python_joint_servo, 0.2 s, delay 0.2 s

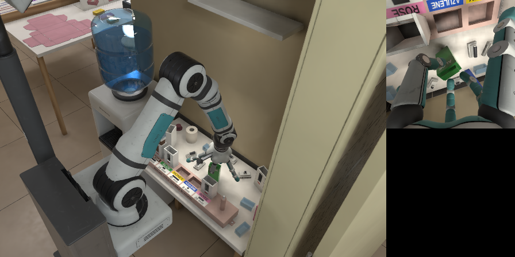R joints -1 35 118 31 24 -54, 537 57 109, 9 21 -97, 88 44 18, 42, tips 0 -29 147, 111 -36 131, 17 23 147, -17 23 146, -110 -35 132. Torso joints 785. Base. Camera -191 -551 1185, 51 53 -68, 74 -68 3
arm.servo_j([-0.009, 0.614, 2.060, 0.533, 0.422, -0.950])
arm.gripper.move(0.042)
arm.move_thumb(0.000, -0.029, 0.147)
arm.move_index(0.111, -0.036, 0.131)
arm.move_middle(0.017, 0.023, 0.147)
arm.move_ring(-0.017, 0.023, 0.146)
arm.move_little(-0.110, -0.035, 0.132)
torso.move(0.785)
base.move(0.000, 0.000, 0.000)

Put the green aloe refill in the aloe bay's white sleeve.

arm.servo_j([-0.008, 0.636, 2.056, 0.556, 0.406, -0.974])
arm.gripper.move(0.029)
arm.move_thumb(0.000, -0.021, 0.147)
arm.move_index(0.114, -0.037, 0.128)
arm.move_middle(0.013, 0.018, 0.147)
arm.move_ring(-0.013, 0.017, 0.147)
arm.move_little(-0.113, -0.036, 0.129)
